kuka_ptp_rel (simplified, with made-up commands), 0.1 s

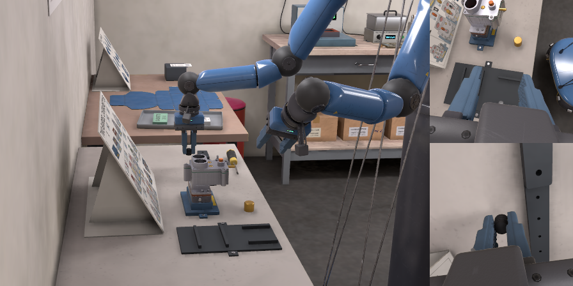R joints 26 22 60 0 -83 83, 514 -425 61, 0 0 -100, -95 32 0, 17. L joints 12 23 82 47 -110 -109, 560 164 255, 0 -71 -71, -93 26 -26, 50. Torso joints 840. Base. Camera 1401 1511 746, -43 -85 -30, -89 45 2

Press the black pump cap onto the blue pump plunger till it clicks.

R: PTP_REL {A1 -2.86, A2 -1.28, A3 3.94, A4 0.04, A5 -2.68, A6 2.84}
R: GRIP(0.5)
L: PTP_REL {A1 -0.05, A2 0.00, A3 0.03, A4 -0.02, A5 0.02, A6 0.05}
